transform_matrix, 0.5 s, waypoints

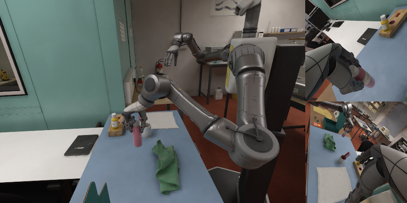R 513 -140 1212, 3 13 -99, 21 97 13, 104, tips 9 -10 133, 25 112 135, 6 113 135, -11 113 131. L 476 507 1027, -1 1 -100, -100 -9 1, 29, tips 14 -24 134, 26 -70 135, 7 -68 135, -11 -46 60. Base. Camera 153 1004 1381, 40 -84 -36, -91 -41 -4
right matrix: -0.978 0.207 0.028 0.513 0.209 0.969 0.131 -0.140 0.000 0.134 -0.991 1.212; gripper: 0.104; thumb: 0.009 -0.010 0.133; index: 0.025 0.112 0.135; middle: 0.006 0.113 0.135; ring: -0.011 0.113 0.131
left matrix: 0.094 -0.996 -0.006 0.476 -0.996 -0.094 0.006 0.507 -0.006 0.005 -1.000 1.027; gripper: 0.029; thumb: 0.014 -0.024 0.134; index: 0.026 -0.070 0.135; middle: 0.007 -0.068 0.135; ring: -0.011 -0.046 0.060
base: 0.000 0.000 0.000

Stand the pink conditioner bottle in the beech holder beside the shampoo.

right matrix: -0.978 0.207 0.027 0.513 0.208 0.969 0.132 -0.140 0.001 0.135 -0.991 1.212
left matrix: 0.123 -0.992 -0.002 0.628 -0.992 -0.123 -0.002 0.400 0.002 0.002 -1.000 1.043; gripper: 0.015; thumb: 0.014 -0.046 0.129; index: 0.024 -0.057 0.132; middle: 0.006 -0.060 0.132; ring: -0.011 -0.046 0.061
